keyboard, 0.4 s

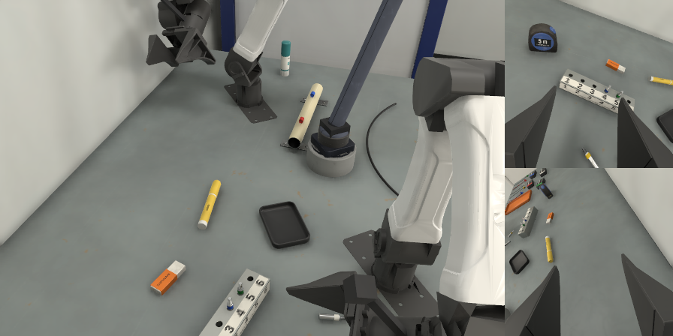R -187 444 922, -25 44 -86, -89 25 38, 75. L 45 475 308, -86 43 29, 27 -11 96, 75. Camera 613, 0 63 78, 100 0 0

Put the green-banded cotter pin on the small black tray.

L> a1 r1 k1 e1 x48
